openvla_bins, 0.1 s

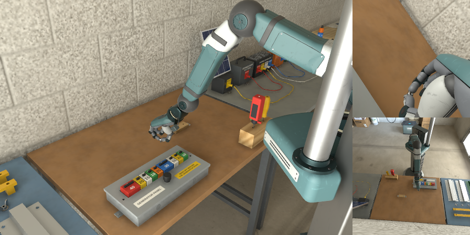R -61 93 1230, 2 82 57, -88 -26 40, 1, tips 17 35 106, 18 57 108, 6 44 69. Base. Camera 1588, 2 -86 -50

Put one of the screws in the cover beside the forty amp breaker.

121 134 112 127 122 126 0 128 128 128 128 128 128 128 128 128 128 128 128
